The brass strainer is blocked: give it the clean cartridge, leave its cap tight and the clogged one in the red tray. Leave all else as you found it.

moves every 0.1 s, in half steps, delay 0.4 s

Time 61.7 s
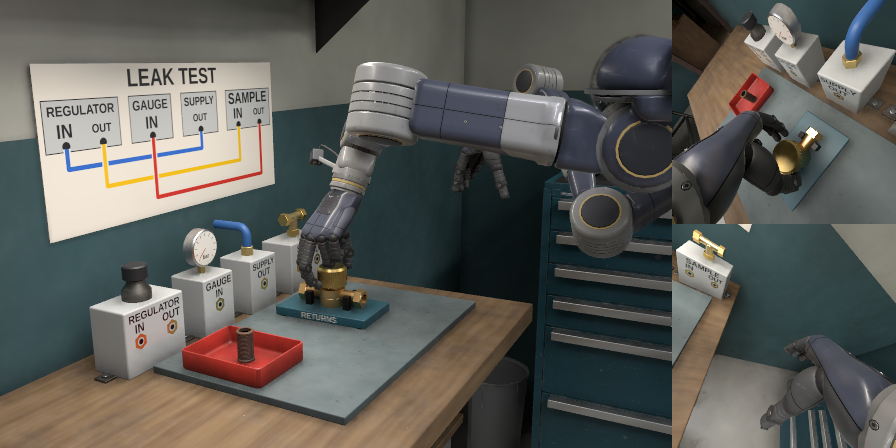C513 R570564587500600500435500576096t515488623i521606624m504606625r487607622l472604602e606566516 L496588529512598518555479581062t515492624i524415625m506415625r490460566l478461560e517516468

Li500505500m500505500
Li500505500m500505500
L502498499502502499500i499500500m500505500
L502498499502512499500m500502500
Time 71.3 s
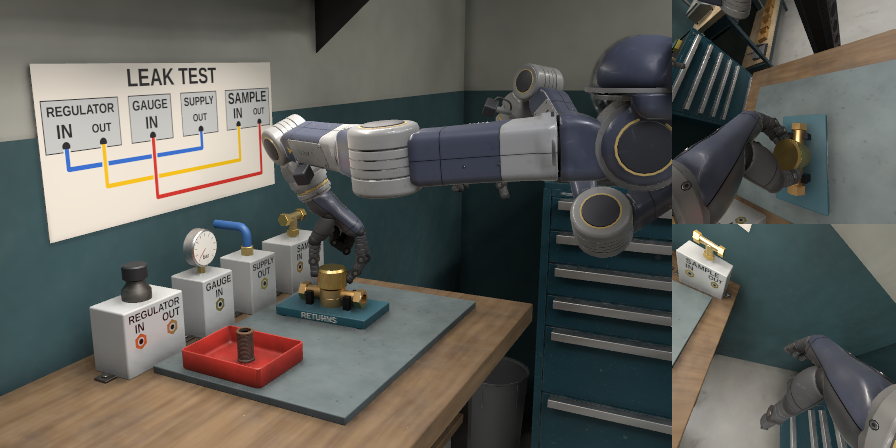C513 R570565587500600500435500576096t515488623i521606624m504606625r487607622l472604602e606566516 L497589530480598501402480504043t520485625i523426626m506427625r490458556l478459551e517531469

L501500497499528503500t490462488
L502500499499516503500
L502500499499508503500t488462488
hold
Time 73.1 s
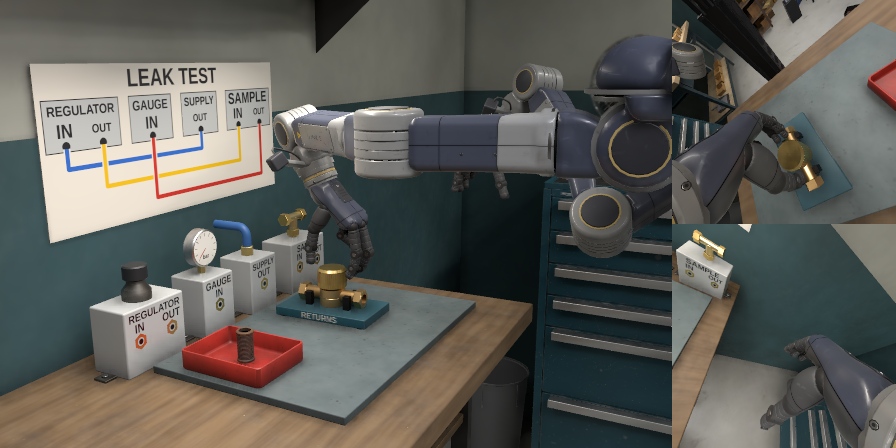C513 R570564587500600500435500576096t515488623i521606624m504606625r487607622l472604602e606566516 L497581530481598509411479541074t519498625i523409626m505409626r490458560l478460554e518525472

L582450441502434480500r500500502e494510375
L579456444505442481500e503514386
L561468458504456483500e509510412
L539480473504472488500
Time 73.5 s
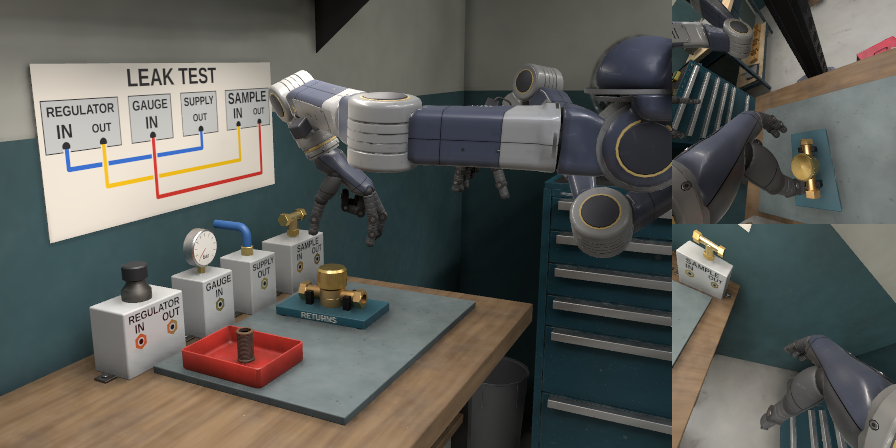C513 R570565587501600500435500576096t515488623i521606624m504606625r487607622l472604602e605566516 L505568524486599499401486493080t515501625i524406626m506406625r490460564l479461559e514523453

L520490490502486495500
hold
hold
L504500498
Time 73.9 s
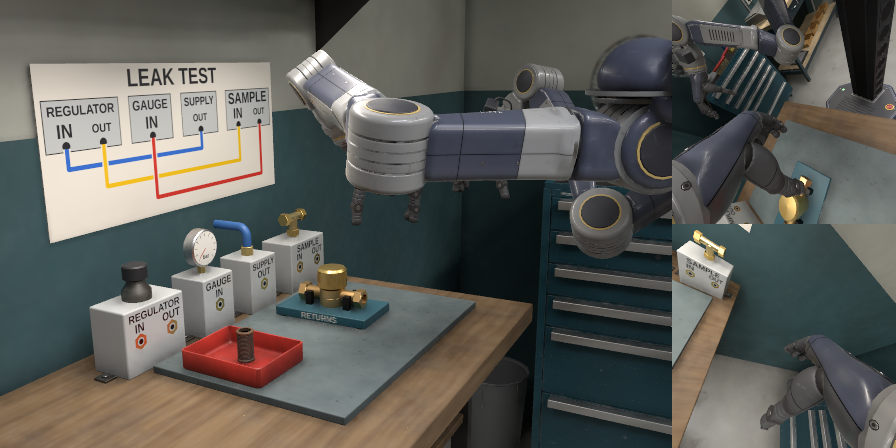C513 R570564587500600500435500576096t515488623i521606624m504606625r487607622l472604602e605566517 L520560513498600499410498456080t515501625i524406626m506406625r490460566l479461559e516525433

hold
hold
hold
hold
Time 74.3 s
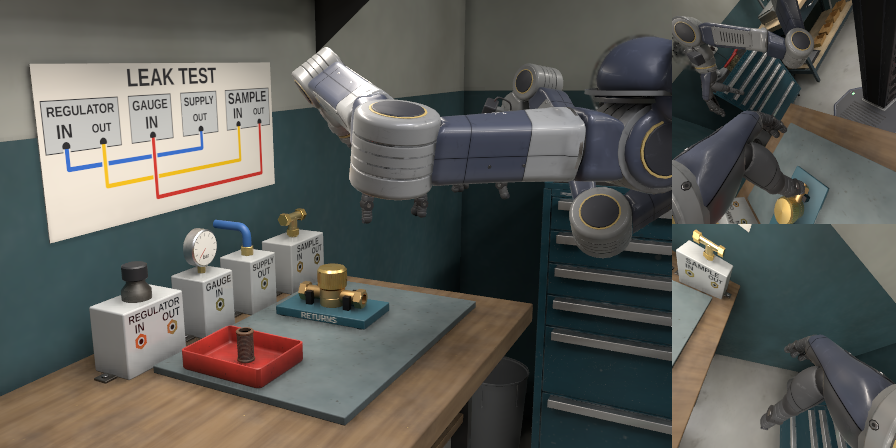C513 R570564587500600500435500576096t515488623i521606624m504606625r487607622l472604602e605566517 L521559513500600500412500452080t515501625i524406626m506406625r490460566l479461559e516525432

hold
hold
hold
hold
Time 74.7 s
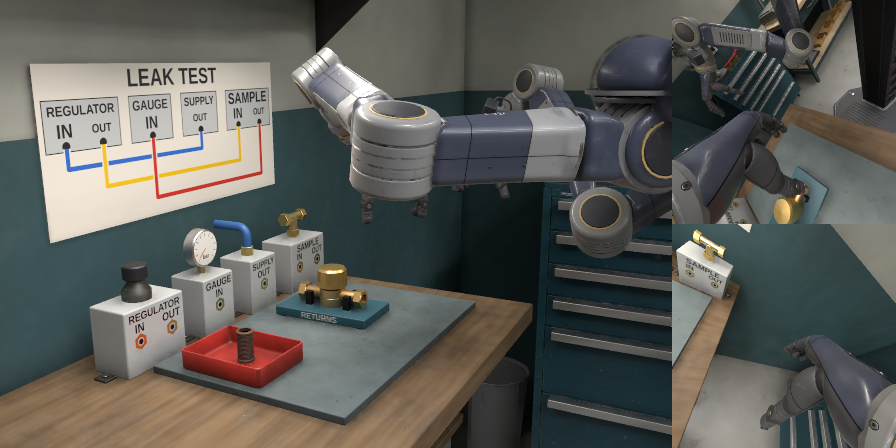C513 R570564587500600500435500576096t515488623i521606624m504606625r487607622l472604602e605566517 L522559512500600500412500452080t515501625i524406626m506406625r490460566l479461559e516525432

hold
hold
hold
hold
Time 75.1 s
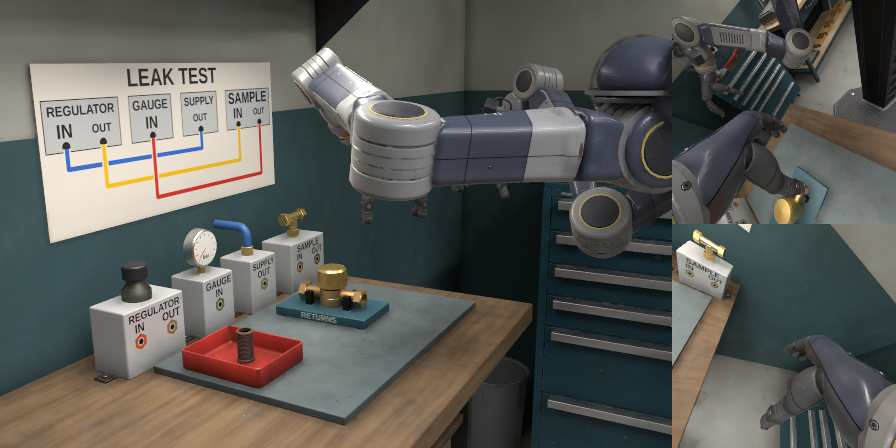C513 R570564587500600500435500576096t515488623i521606624m504606625r487607622l472604602e605566517 L522559512500600500412500452080t515501625i524406626m506406625r490460566l479461559e516525432

done
